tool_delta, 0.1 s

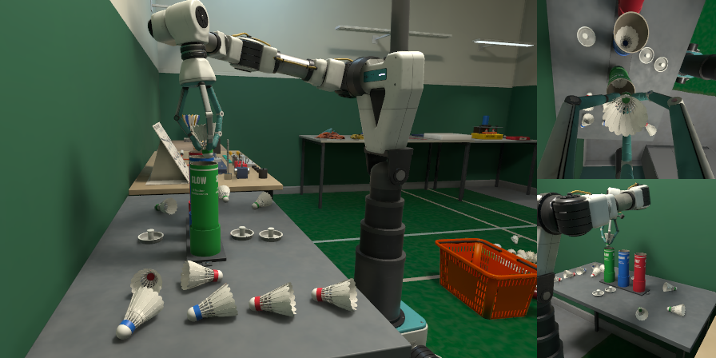R -149 90 846, 13 99 -1, 99 -13 -11, 23, tips 0 -20 198, 15 9 198, -14 9 198. Base. Camera 374, 0 20 98, 100 -2 0

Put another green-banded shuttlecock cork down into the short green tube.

R500491525499500500485t500503499i495497498m504498499 B500500500
